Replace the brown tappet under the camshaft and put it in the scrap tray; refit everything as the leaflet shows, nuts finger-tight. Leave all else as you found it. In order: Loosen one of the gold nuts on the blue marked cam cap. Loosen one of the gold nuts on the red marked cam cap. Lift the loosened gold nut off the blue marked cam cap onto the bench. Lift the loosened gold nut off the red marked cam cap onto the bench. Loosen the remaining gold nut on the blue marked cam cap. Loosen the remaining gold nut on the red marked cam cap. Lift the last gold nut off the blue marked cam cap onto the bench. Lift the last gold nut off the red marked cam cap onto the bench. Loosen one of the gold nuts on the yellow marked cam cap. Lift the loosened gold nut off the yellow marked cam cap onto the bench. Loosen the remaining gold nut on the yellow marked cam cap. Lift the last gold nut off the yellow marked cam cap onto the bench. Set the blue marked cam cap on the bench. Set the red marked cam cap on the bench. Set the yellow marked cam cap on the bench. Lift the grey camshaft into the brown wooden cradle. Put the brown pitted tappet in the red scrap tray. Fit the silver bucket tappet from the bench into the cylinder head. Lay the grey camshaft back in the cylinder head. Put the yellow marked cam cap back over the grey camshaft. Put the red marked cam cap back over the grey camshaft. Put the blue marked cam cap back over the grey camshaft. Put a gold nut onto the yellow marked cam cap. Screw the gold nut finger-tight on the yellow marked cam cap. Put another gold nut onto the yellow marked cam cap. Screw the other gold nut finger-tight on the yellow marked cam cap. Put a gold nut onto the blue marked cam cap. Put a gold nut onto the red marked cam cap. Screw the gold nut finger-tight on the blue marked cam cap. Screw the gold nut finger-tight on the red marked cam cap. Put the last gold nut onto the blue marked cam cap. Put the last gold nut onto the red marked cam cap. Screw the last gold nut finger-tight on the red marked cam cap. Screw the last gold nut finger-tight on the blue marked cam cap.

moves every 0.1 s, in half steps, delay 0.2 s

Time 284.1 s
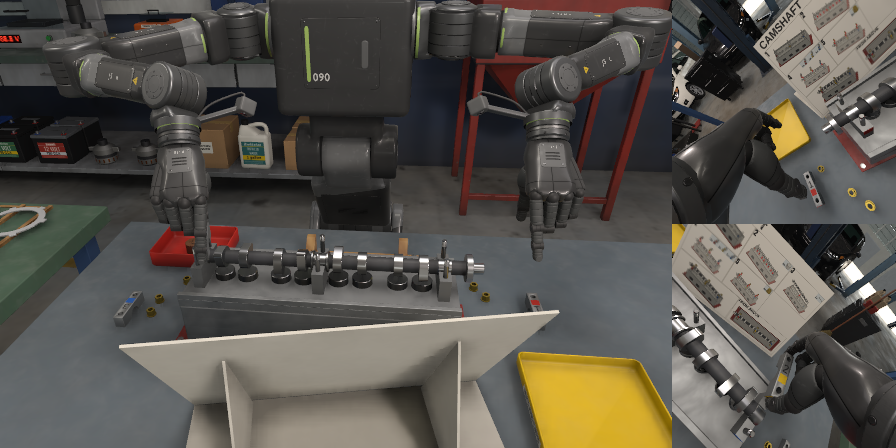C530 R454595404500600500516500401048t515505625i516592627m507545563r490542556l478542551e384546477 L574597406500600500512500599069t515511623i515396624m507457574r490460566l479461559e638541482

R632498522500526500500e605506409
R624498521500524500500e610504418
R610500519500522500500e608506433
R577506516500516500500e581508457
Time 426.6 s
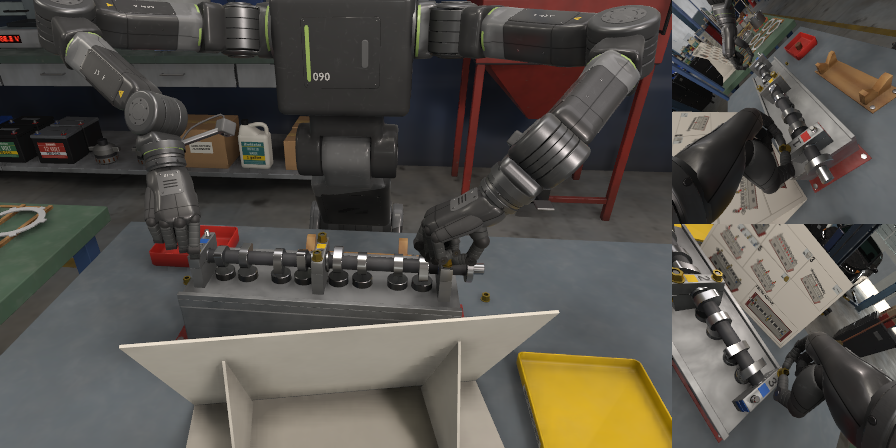C530 R444606410500600500526501403002t517534606i518558608m507545563r490542556l478542551e382528482 L542606398500600500596500473003t518466606i518443608m506455562r490457556l478458551e612537446

R499500504502618500500 L499500504500618498500
R499500504500624500500 L499500504500624500500e397500458
R501500504502624502500e583508414 L499500506500624498500
R501500504502624502500 L501498506500622498500
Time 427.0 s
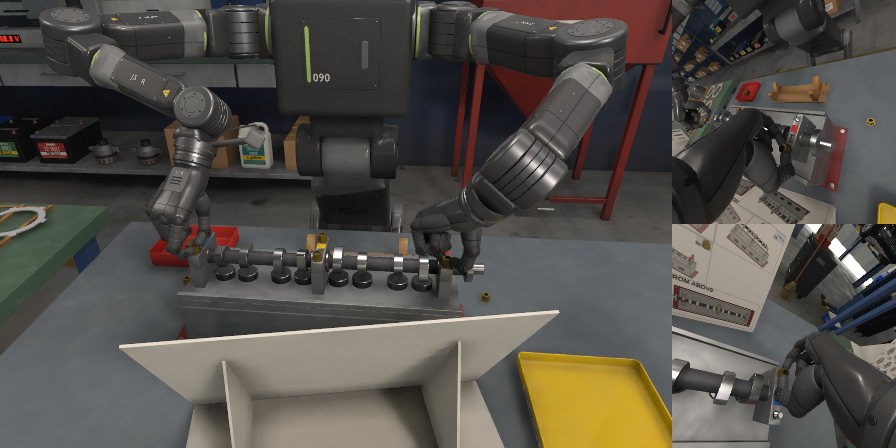C530 R444606410501600500453501412002t518534606i518558608m507545563r490542556l478542551e388535473 L541606398499600500552500415003t518466606i518443608m506455562r490457556l478458551e596540436

R501500506502624502500e582504434 L501498504500622498500e431486483
R503500506502624500500e585474442 L501498504500624498500
R503498504502602500500e573458456 L501498504497602496500
R501498504502558500500 L500498502497558496500
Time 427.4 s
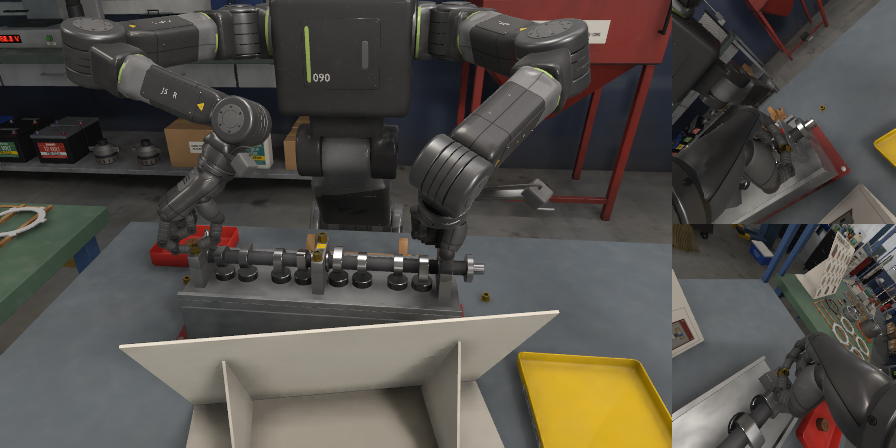C530 R444606411500600499403500476002t517534606i518558608m507545563r490542556l478542551e403537459 L541606399499600501472500404003t518466606i518442608m506455562r490457556l478458551e580539431

L500498502
hold
hold
R498498502500498500500t500503499i501495498 L500498500500498500500t500496499i501505498
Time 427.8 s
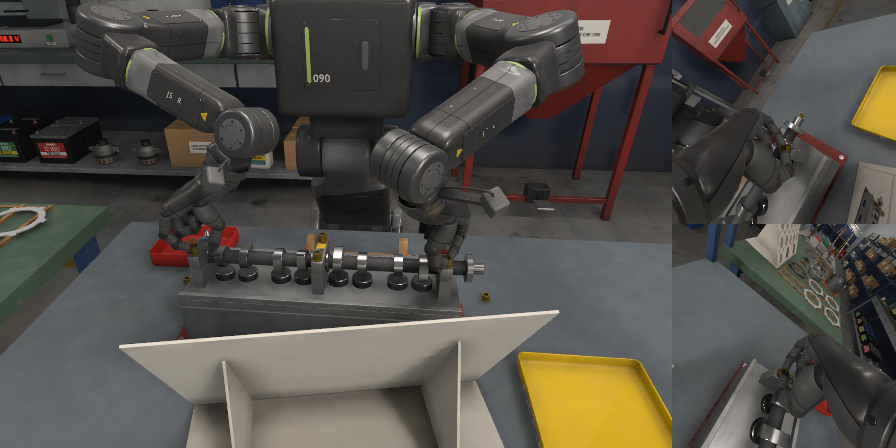C530 R445606411500600500401500512002t517534606i518558608m507545563r490542556l478542551e412532453 L542606399500600500440500420003t518466606i518442608m506455562r490457556l478458551e577536430

R498498502500492500500t500501500i500499500 L500498500500492500500t500499500i500501500
R498498502500472500500t500499500i500501500 L500498500500472500500t500501500i500499500
R498500500500450498500t500498500i500502500 L498498500498448500500t500502500i500498500
R496500501500420498500t500497500i500503499e461476528 L498498500498418500500t501503500i500498499e521512503
R496498501500394500500t500497501i500503500 L498498500500396500500t500503500i499498500
